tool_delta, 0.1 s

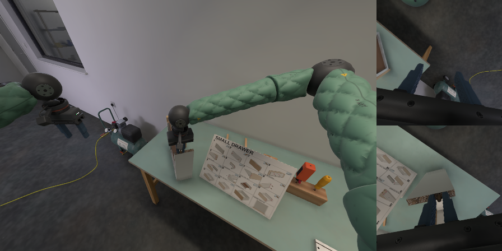R -36 498 431, -2 100 6, -97 0 -26, 14. L -464 377 409, 0 100 0, -100 0 0, 62. Base. Camera 800, 0 62 78, 100 0 0

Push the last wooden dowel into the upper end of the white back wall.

R501500500500500500503 L500500500 B500500500
